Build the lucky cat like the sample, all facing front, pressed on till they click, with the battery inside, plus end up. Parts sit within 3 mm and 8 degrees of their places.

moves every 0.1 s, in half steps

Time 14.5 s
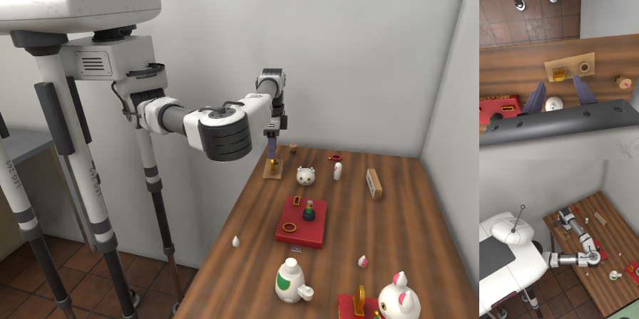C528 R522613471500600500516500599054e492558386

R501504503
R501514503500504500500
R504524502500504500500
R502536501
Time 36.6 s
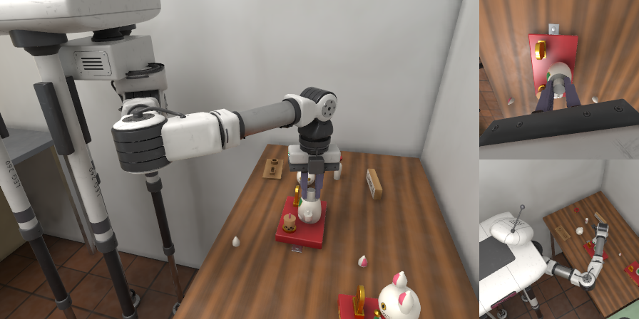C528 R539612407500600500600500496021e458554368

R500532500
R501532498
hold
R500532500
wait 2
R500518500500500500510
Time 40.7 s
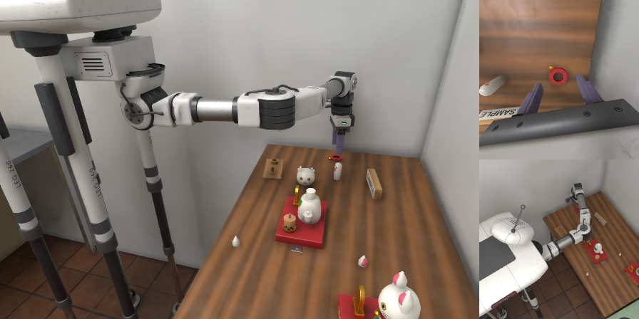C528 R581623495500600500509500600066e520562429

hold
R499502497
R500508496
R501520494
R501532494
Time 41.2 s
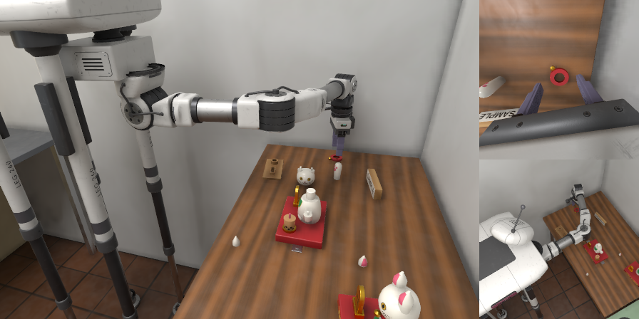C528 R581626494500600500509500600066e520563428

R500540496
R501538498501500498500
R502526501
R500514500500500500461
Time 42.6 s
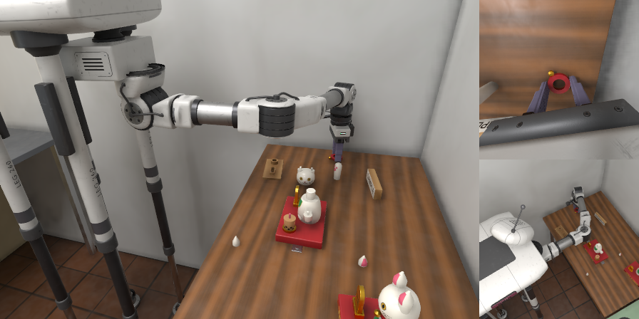C528 R581631494500600500509500600041e520566428

R489438478500504500500
R476410454500510500500
R467394429500514500500e467452427
R454396405500516500500
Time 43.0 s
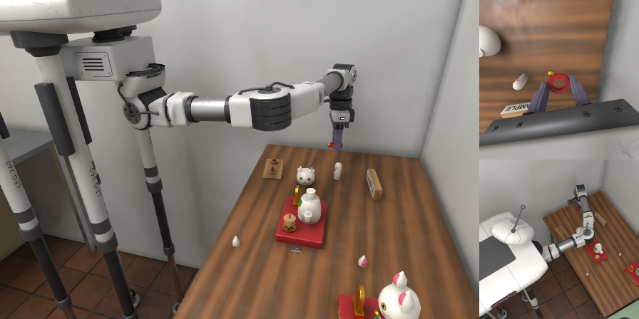C528 R577615485501600500515500599041e516558418

R448410390499520502500
R444436381499522502500
R444464381499522502500
R442486381499522502500
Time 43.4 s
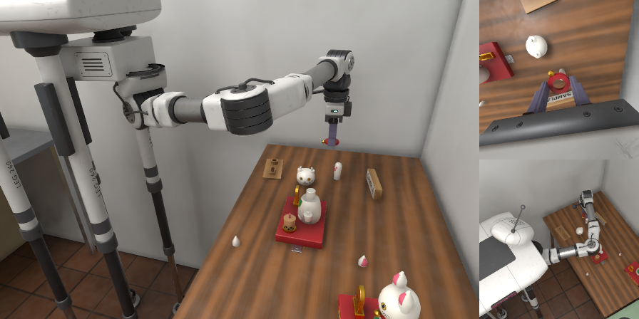C528 R564601460501600500531500595041e503551398

R444496381501522503500
R444500381501522503500
R444502381499522502500
R444502381500522500500
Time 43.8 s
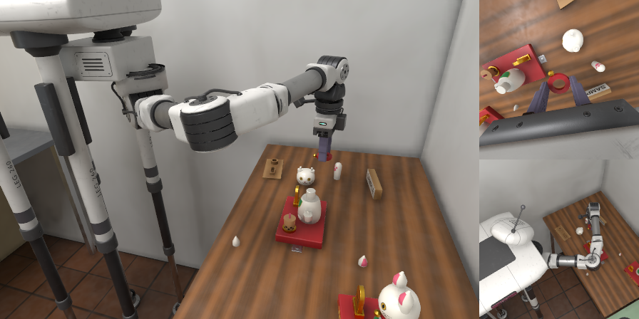C528 R553601435500600500545500589041e485551382

R444500381500522500500
R445500387499520502500
R450500396499518502500
R461500417499516502500
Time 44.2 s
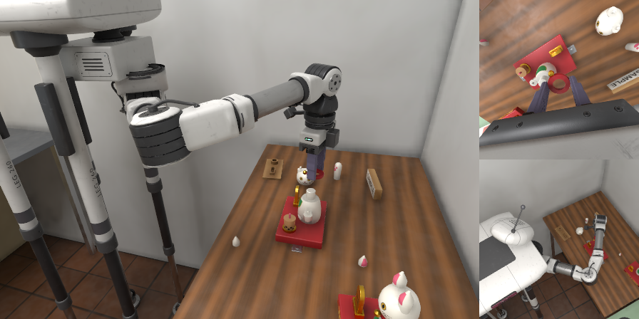C528 R543601416500600500556500583041e465552371

R473500439500512500500
R484502465
R492502485
R499506497
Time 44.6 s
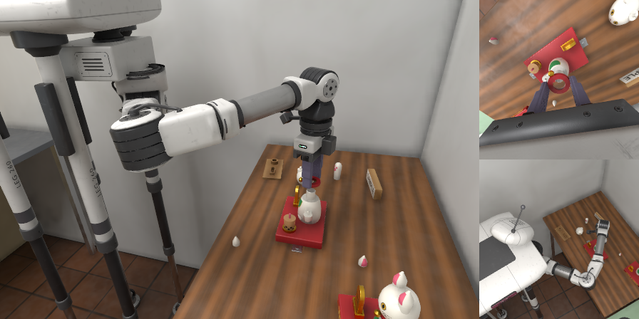C528 R539601407500600500560500580041e458552368

R500512500
R500512500500502500500
R500508500
hold
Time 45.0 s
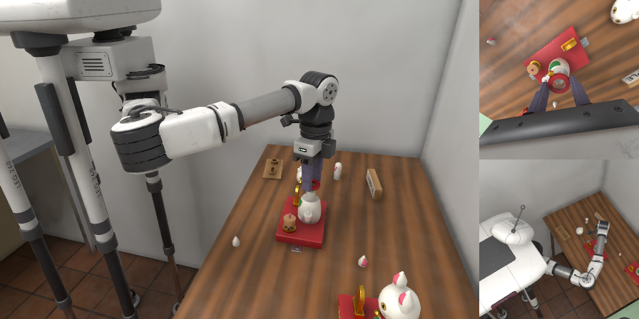C528 R539603407500600500561500579041e458553368

hold
R500500500
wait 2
R500502500
R500506500
R500518500
R500528500
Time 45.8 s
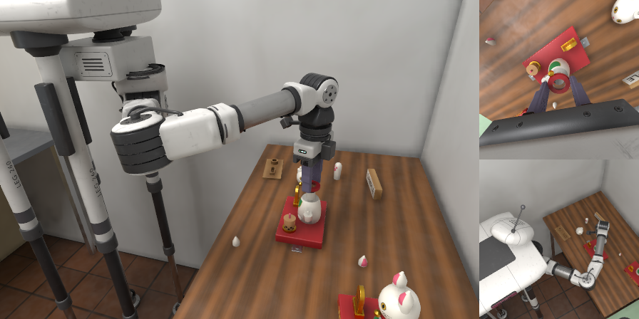C528 R539605407500600500561500580041e458554368

R500530500
R500526500e503518499
R500522500e503518499
R500518500
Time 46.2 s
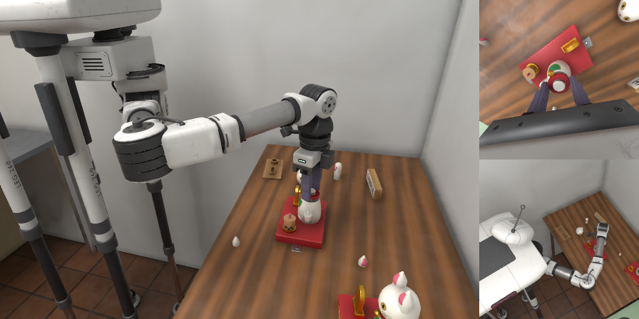C528 R539610407500600500561500580041e458558368

R500512500
hold
hold
R501502498500500500514
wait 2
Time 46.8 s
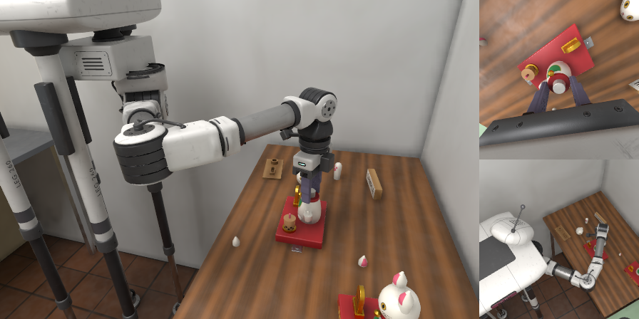C528 R539612407500600500561500580041e458558368

hold
hold
hold
R499498502
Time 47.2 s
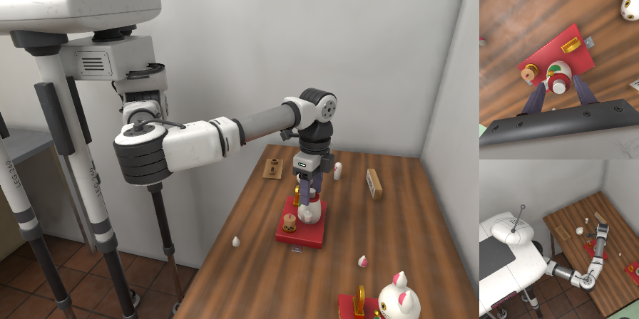C528 R539612407500600500561500580055e458558368

R500494500
R500486500
R500466500
R503448504
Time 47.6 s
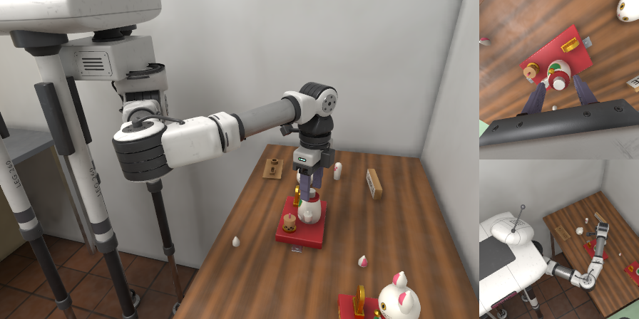C528 R539609407500600500561500580055e458557368

R510448516
R519462532500500500491
R535480558
R549492581
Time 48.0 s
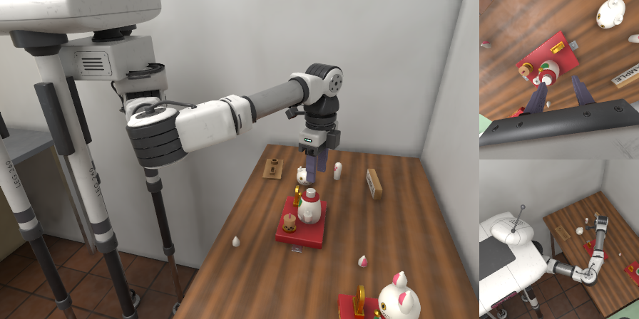C528 R544600415500600500561500579046e464552370

R560500602
R566502612
R571508617
R571518617
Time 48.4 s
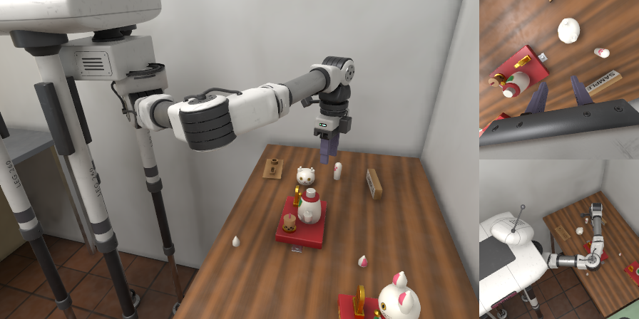C528 R558601438500600500561500580046e485550381

R570536614
R564552609
R554556588
R541550566
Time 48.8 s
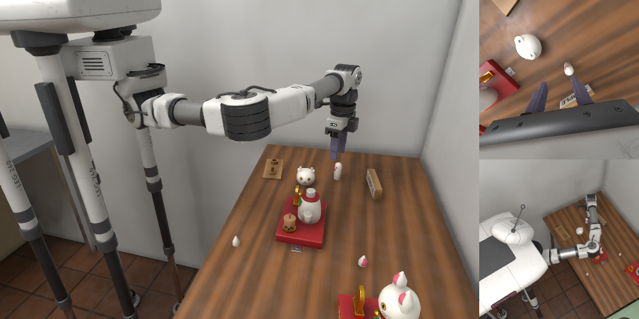C528 R570611458499600500561501579046e502554397

R525532540
R511518519
hold
hold
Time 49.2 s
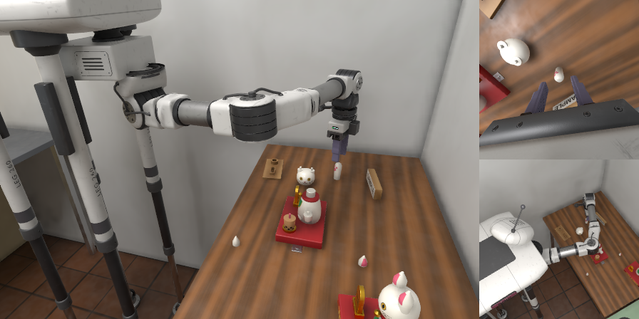C528 R572615462500600500561500579046e506556401

hold
R502502501
R504508502
R502522501
R501536498
